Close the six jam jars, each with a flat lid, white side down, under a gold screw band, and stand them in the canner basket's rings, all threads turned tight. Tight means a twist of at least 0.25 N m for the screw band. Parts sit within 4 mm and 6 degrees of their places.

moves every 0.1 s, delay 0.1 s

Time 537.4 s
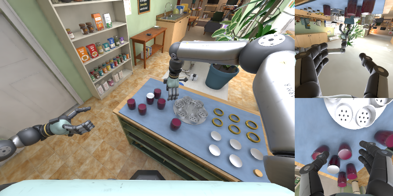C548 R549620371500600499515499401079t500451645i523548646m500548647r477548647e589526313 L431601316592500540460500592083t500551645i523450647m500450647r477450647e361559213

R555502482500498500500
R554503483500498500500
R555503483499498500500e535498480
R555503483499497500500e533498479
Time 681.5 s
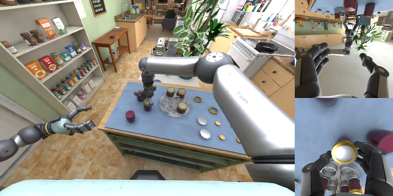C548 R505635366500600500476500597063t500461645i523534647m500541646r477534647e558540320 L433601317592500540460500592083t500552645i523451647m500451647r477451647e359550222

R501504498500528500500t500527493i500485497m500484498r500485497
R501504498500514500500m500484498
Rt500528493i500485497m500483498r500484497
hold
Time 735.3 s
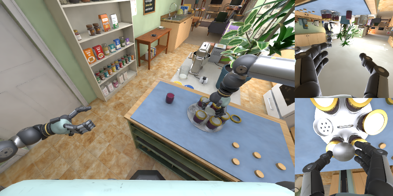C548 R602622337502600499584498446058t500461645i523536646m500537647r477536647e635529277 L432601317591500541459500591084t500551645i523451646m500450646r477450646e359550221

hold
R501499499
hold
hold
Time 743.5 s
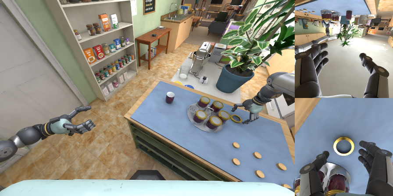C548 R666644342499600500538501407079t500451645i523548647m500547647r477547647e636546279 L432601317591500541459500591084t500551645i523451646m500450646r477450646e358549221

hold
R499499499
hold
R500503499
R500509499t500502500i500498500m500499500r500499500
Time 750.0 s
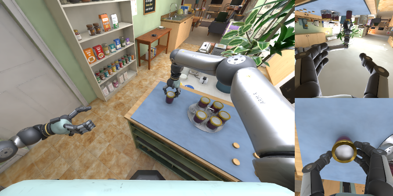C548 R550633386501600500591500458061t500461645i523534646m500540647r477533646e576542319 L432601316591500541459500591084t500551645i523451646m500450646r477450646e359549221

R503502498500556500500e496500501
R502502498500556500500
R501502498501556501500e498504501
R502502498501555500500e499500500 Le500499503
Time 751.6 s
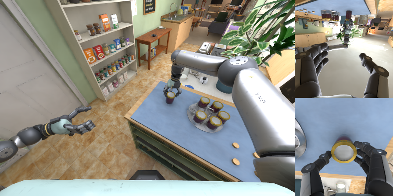C548 R551635385500600500421500561064t500459645i523534646m500540646r477533646e578542319 L432602316591500541459500591084t500551645i523451646m500450646r477450646e359549221

R500502497500555500500t500506500i500499500m500498500r500498500e496504501
R500502497501555500500t500510499i500497500m500497500r500497500e497499500
R500501498501554500500t500512499i500496500m500495500r500495499 Le499502500
R500502499501555500500t500510499e496505501
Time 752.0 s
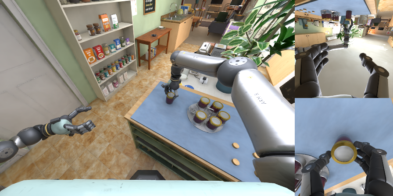C548 R550636385500600500480500598063t500460645i523534647m500541647r477533647e578543319 L432602316591500541459500591084t500551645i523451646m500450646r477450646e359549221

R501502499500555500500t500509499
R501503499500548500500t500516497i500492498m500491499r500492498
R501504499501535500500t500525494i500487497m500486498r500487497
R501503499501520500500t500528493i500486497m500484498r500485497
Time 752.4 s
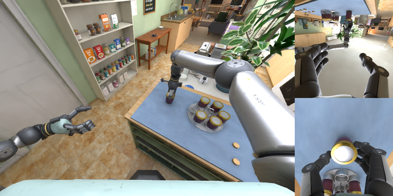C548 R550635385500600500546500589061t500461645i523533646m500540646r477532646e577545319 L432601316591500541459500591084t500551645i523451646m500450646r477450646e359549221

R501503499500509500500t500529493i500486497m500484498r500485497
hold
hold
R501497499500490500500
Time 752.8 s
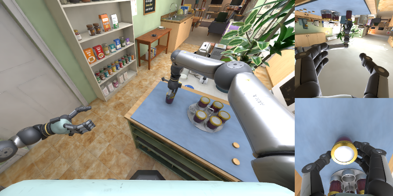C548 R550635385500600500552500585061t500461644i523533646m500540646r477532646e577546320 L432601317591500541459500591084t500551645i523451646m500450646r477450646e359549221

R501489499500479500500e500486500
R499477497500466500500e500471498
R495467494500457500500e498466497
R490466489500452500500e498469496
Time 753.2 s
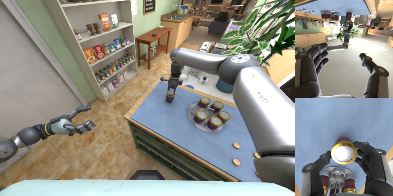C548 R549628384501600500510500600061t500462644i523533646m500540646r477532646e577536318 L432601316591500541459500591084t500551645i523451646m500450646r477450646e358549220

R485470486500451500500e499473495
R483474484499451500500e497473494
R482477483499452500500
R480478483499451500500
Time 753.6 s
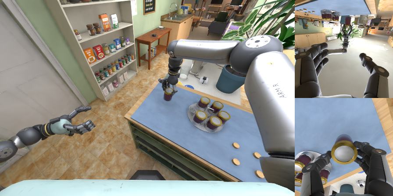C548 R542617378501600500441500581061t500462644i523533646m500540646r477532646e578524315 L432601316591500541459500591084t500551645i523451646m500450646r477450646e359549221

R479478482499451500500
R479479482499452501500
R479479481499451501500 L502499499
R479480481500451500500 L507499501
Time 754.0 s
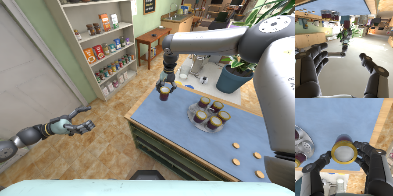C548 R532609371500600500402500520061t500462644i523533646m500540646r477532646e576515312 L432601316591500541459500591084t500551645i523451646m500450646r477450646e359549221

R479481481500451500500 L515499505
R479481482500452500500 L527499510
R479480482499451500500e484477489 L538498516
R479480482499452500500e483476488 L545498519
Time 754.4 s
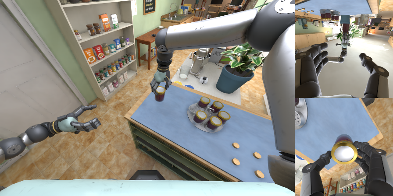C548 R522601363500600500414501449061t500462644i523533646m500540646r477532646e571505308 L443601321591500540460500591084t500551645i523451646m500450646r477450646e358551229

R479480482499452500500e483478487 L549498520
R479480481499451500500e483479487 L550499521
R479480481500451500500e483479486 L550499521
R479480482500451501500e482479484 L550498521
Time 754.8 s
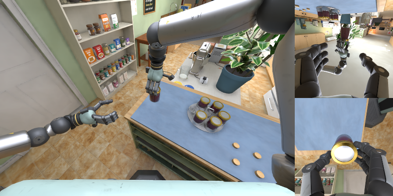C548 R513594356501600500469500405061t500462644i523533646m500540646r477532646e564495302 L464601330592500540460500592084t500551645i523451646m500450646r477450646e359555249

R480480482499452501500 L551498520
R483483484499459500500 L551498521
R487486487500469500500 L550499521
R492491491500480500500 L549499521e525510551
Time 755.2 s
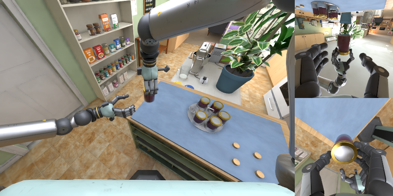C548 R505587349500600500529500404061t500462644i523533646m500540646r477532646e558488296 L485600339592500540460500592084t500551645i523451646m500450646r477450646e366560271

R496494495500489501500 L547498520t500496500i500502500m500502500r500502500e528508548
L540498517501500500500t500492500i500506500m500506500r500506500
L530498512t500489500i500509500m500509500r500509500
R501498498500500500500 L519499506t500490500i500511500m500511500r500511500
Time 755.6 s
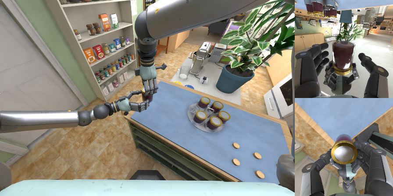C548 R503586348500600500539500408061t500462644i523533646m500540646r477532646e557487295 L502600346592500540460500592073t500545645i523455646m500455646r477455646e376563287

L510499502i500505500m500506500r500506500
L504499499t500495500i500501500m500505500r500505500
L502499499t500501500i500501500m500501500r500501500
Lt500491499i500506500m500506500r500505500
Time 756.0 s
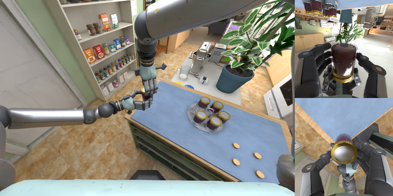C548 R504586348500600500539500408061t500462644i523533646m500540646r477532646e557487295 L505600347592500540460500592063t500541645i523459646m500460646r477460646e378564289

Lt500480496i500512499m500511499r500511499
Lt500472493i500515498m500515498r500515498
Lt500474493
Lt500474494i500516498m500515498r500515498
Lt500476495i500515498m500514498r500514498
R502498498 Lt500478495i500514498m500513498r500513498
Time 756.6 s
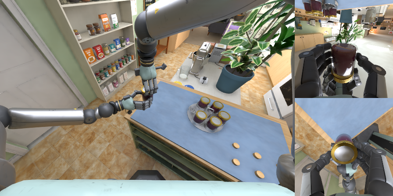C548 R504586348500600500539500408061t500462644i523533646m500540646r477532646e557487295 L505600347592500540460500592060t500539645i523461646m500461646r477462646e378564289

R502498497 Lt500479496
Lt500480496i500513499m500512499r500512499
hold
Li500512499
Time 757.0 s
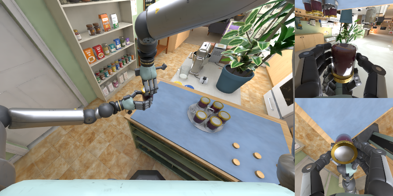C548 R504586348500600500539500408061t500461644i523533646m500540646r477532646e557487295 L505600347592500540460500592060t500539645i523461647m500461647r477462647e378564289

Lt500481496
R501498498500506500500
R502499498500518500500
R502500498500532500500
R502500498500546500500
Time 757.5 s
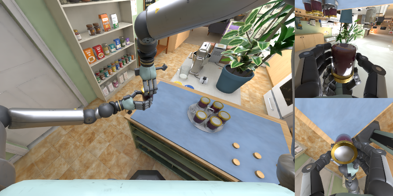C548 R504586348500600500522500402061t500461644i523533646m500540646r477532646e559489296 L505600347592500540460500592060t500539645i523461647m500461647r477462647e378564289

R502500498500555500500e506513512
R502501498500557501500
R502500497500558501500
R502500497499558501500e504514511
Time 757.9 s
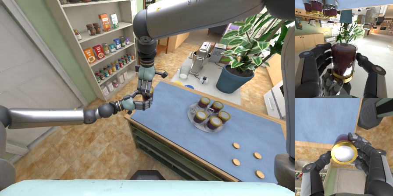C548 R504587348500600501446501416061t500461644i523533646m500540646r477532646e563494301 L505600347592500540460500592060t500539645i523461647m500461647r477462647e378564289

R501500497499558500500
R501500497500557500500
R501500497500555501500e502509506
R501500497500550501500e500504503
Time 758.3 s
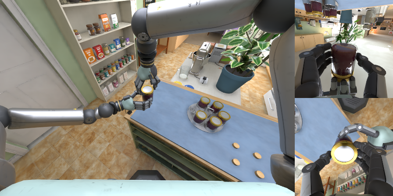C548 R504587348501600501400501496061t500462644i523533646m500540646r477532646e564498304 L505600347592500540460500592060t500539645i523461647m500461647r477461647e378564289

R501499497500539501500e498502502
R501499497500527501500e498500500
R501500497500520501500e497499499
R501499498500516500500
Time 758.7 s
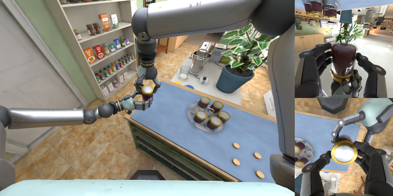C548 R504587348501600501407500537061t500462644i523533646m500540646r477532646e564498304 L505600347592500540460500592060t500539645i523461647m500461647r477461647e378564289

R501499498499514500500
R501500498499514501500
R501500498500514501500
R502500497500514500500e499501501
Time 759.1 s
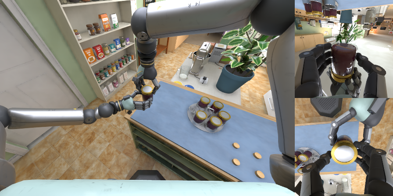C548 R504587348500600500417500556061t500462644i523533646m500540646r477532646e565499305 L505600347592500540460500592060t500539645i523461647m500461647r477461647e378564289

R501500497500514500500e497497498
R501499497500514500500
R501499497500514501500e499501501
R501500498500514501500
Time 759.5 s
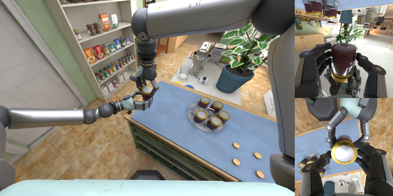C548 R504587348501600500431500572061t500462645i523533646m500540646r477532646e564498304 L505600347592500540460500592060t500539645i523461647m500461647r477461647e378564289

R501500498500514500500
R501500498500514500500
R501499498500513501500
R501498498500496500500m500483498r500484496 L501499498500500500500
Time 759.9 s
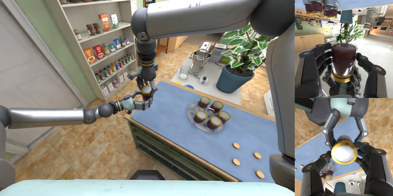C548 R504587348501600501446500584061t500462645i523533646m500540647r477532646e565500305 L505600347592500539461500592060t500539645i523461647m500462646r477462647e378564289

hold
L501499499
hold
hold
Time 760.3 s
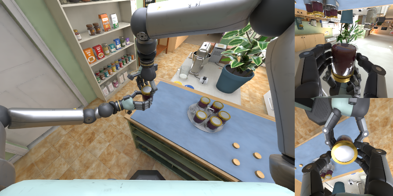C548 R504587348501600501441500581061t500462645i523533646m500540647r477532646e564499305 L505600347592500539461500592060t500539645i523461647m500462647r477462647e378564289

L501499499t500489498i500507499m500506499r500506499
L500499498t500499500i500501500m500501500r500501500
Lt500501500i500499500m500499500r500499500
L499499498
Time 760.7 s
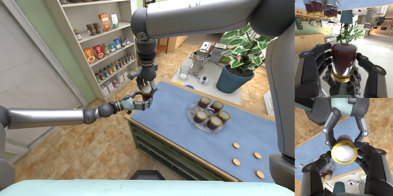C548 R504587348501600501441500581061t500462645i523533646m500540647r477532646e564499305 L504600346592500539461500592063t500541645i523460647m500460647r477461647e377564289

L495499496t500501500i500499500m500499500r500499500
R503498499 L490499494i500499500m500499500r500499500
R508499500500498500500 L480499489t500504500i500496500m500496500r500496500
R514501501500497500500 L470500484t500508500i500492500m500492500r500492500
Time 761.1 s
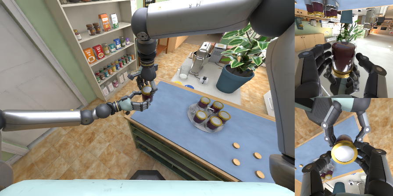C548 R505587348501600500440500580061t500462645i523533646m500540647r477532646e565499305 L499600344592500539461500592065t500542645i523458647m500459647r477459647e374563284

R526503503500494500500 L461500480t500510500i500491500m500491500r500491500
R538505506500491500500e525500498 L456500478500500500500i500494500
R547508508500489500500e530500496 L455499478
R550509509500488501500e531502495 L455499478
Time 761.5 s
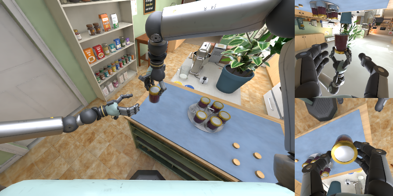C548 R519591351501600500431500572061t500462645i523533646m500540647r477532646e576499304 L481601337592500540460500592082t500550645i523451647m500450647r477451647e364559266

R551509510500488500500e530503495 L454500478500500500500
R550508510500488500500e527503495 L453500478
R550508510500488500500e526504494 L453499478
R551509509500488500500e525506494 L453499478500500500500
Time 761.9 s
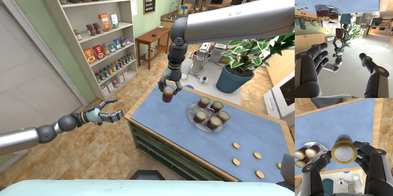C548 R541595356500600500419500558061t500462645i523533646m500540647r477532646e589501301 L460601328592500540460500592084t500551645i523450647m500450647r477450647e358554244

R550509509500488500500e527512496 L454499478
R551509509500488500500 L454499478
R552510510500488500500e524514497 L459499480500500500500
R550508509500488500500e521515497 L466499484e503497475
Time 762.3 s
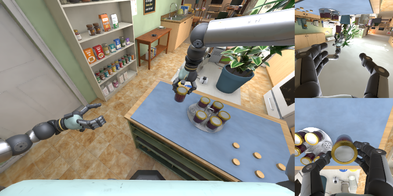C548 R562600360499600500410499543061t500462645i523533646m500540647r477532646e601506299 L440601320591500541459500591084t500551645i523450647m500450647r477450647e358550227

R550509509500488500500e517512497 L476500488
R549509510500488499500e516513497 L486499493
R547508509500489499500e514514499 L494499496
R543508507500490500500e510511499
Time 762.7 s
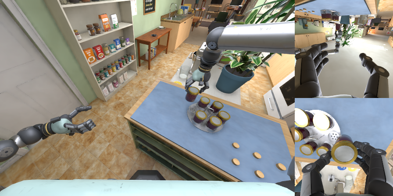C548 R586605365500600500403500525061t500462645i523533646m500540647r477532646e609512297 L432601317591500540460500591084t500551645i523450647m500450647r477450647e358549221

R533505506500492500500
R521502503500495500500
R512500501501497500500
R506499500
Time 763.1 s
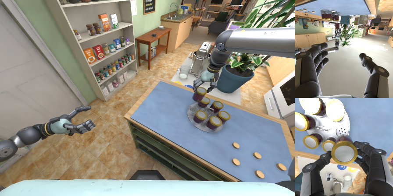C548 R594607367499600500402499518061t500462645i523533646m500540647r477532646e611514296 L432601317591500540460500591084t500551645i523450647m500450647r477450647e358549221

R503498499500499499500
L501499499
hold
hold
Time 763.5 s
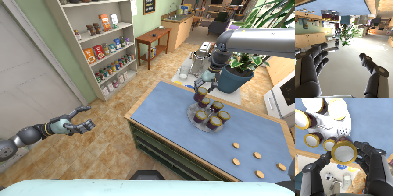C548 R595607367500600500401500517061t500462645i523533646m500540647r477532646e611514297 L432601317591500540460500591084t500551645i523450647m500450647r477450647e358549221

R499501493
R499506487
R499517482501500501500e517514494
R498528481e520524495
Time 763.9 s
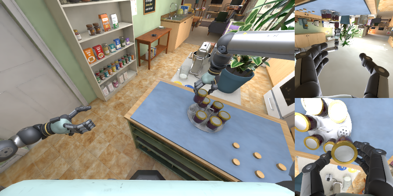C548 R594611363500600500401500517061t500462645i523533646m500540647r477532646e615516294 L432601317591500540460500591084t500551645i523450647m500450647r477450647e358549221

R500536487e513526501
R500539495e506527506
R500537499e504529507
R500531499t500521495i500489498m500487498r500488497e501522506
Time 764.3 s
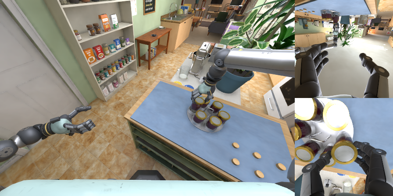C548 R593628360499600500401499517061t500462645i523533646m500540647r477532646e619528295 L432601317591500540460500591084t500551645i523450647m500450647r477450647e358549221

R500520498t500507499i500496499m500496499r500496499
R500510498t500499500i500501500m500501500r500501500
R500503498
Ri500501500m500501500r500501500
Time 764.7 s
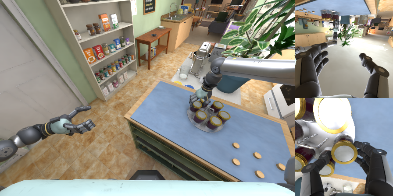C548 R593634360499600500401499517065t500459645i523534646m500542647r477534646e619532297 L432601317591500540460500591084t500551645i523450647m500450647r477450647e358549221

R500499499t500500499i500501500m500501500r500501500e500504501
Rt500498500i500503500m500503500r500503500
R501500499t500494500i500509500m500506500r500509500
Rt500491500i500511500m500507500r500512500
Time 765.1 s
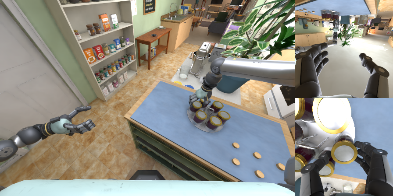C548 R593634360499600501401499517069t500458644i523538647m500544647r477537646e620533296 L432601317591500540460500591084t500551645i523450647m500450647r477450647e358549221

Rt500494500m500505500
Rt500497500m500501500r500505500
R500496499m500501500r500502500
R500491499t500496500i500504500m500503500r500505500
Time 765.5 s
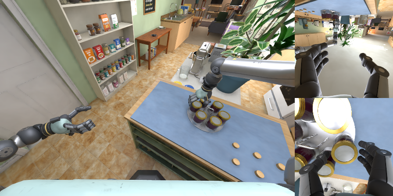C548 R593634360499600500401499517079t500452645i523546646m500548647r477546646e620533296 L432601317591500540460500591084t500551645i523450647m500450647r477450647e358549221

R500482498i500504500
R501471497m500501500
R501461495r500501500
R500456491
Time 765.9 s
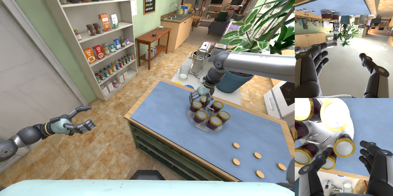C548 R593622359499600501401499517084t500449645i523549647m500551647r477550646e621527294 L432601317591500540460500591084t500551645i523450647m500450647r477450647e358549221

R500460484
R500467478e509482483
R501477477e508483483
R501487482e505488488
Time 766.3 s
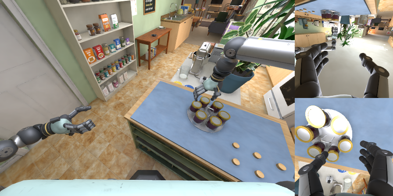C548 R593608352499600501401499517084t500449645i523549647m500550647r477550646e625520286 L432601317591500540460500591084t500551645i523450647m500450647r477450647e358549221

R501494489e502493494
R500498495
hold
hold
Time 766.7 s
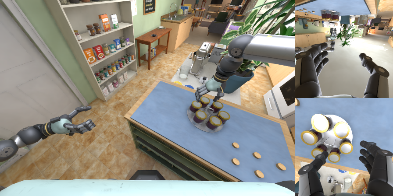C548 R593607349499600501401499517084t500449645i523549647m500550647r477550646e626519284 L432601317591500540460500591084t500551645i523450647m500450647r477450647e358550222

hold
hold
hold
hold
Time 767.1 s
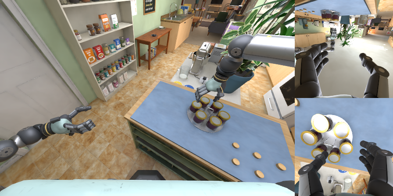C548 R593607349499600500401499517084t500449645i523549647m500550647r477550646e626519284 L432601317591500540460500591084t500551645i523450647m500450647r477450647e358549222

hold
hold
hold
